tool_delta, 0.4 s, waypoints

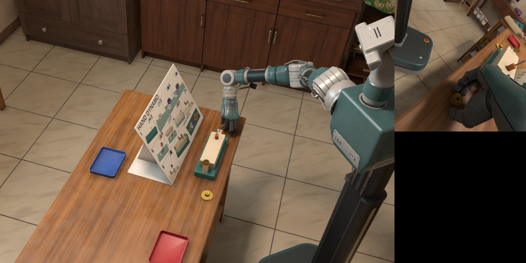R 236 1463 1521, 0 100 0, 5 0 -100, 30, tips 15 24 124, 24 69 125, 6 69 125, -10 40 66, -21 39 59. Base. Camera 1481, 4 70 71, 100 -6 0

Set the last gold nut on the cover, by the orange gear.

R500500500500500500489t500506500i500493500m500495500r500500500l500500500 B500500500
